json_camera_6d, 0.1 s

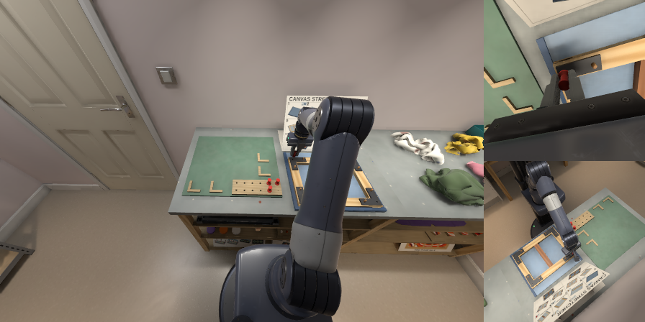R 272 -39 833, -1 65 76, 100 2 -1, 17. Base. Camera 682, 0 -65 -76
{"arm": {"position": [0.272, -0.039, 0.833], "rotation": [0.017, -0.762, 0.648, 1.000, 0.016, -0.007], "gripper": 0.017}, "base": [0.000, 0.000, 0.000]}

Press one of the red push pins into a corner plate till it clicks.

{"arm": {"position": [0.271, -0.037, 0.834], "rotation": [0.017, -0.762, 0.648, 1.000, 0.016, -0.007], "gripper": 0.000}, "base": [0.000, 0.000, 0.000]}
